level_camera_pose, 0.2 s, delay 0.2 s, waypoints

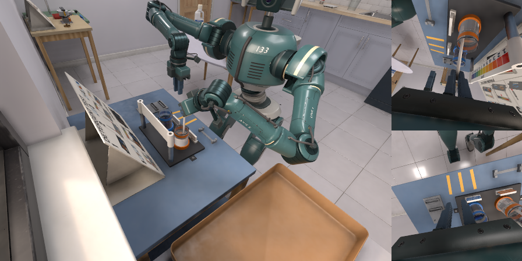R -50 454 770, 0 100 0, 60 0 -80, 22. L -12 421 575, -44 70 56, -79 0 -61, 7. Base. Camera 599, 4 67 74, 100 -7 0
R488613442500600500560500420022 L497605394456570556421500439007 B500500500

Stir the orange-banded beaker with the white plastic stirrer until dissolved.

R488613443 L492605389457570556421500439000
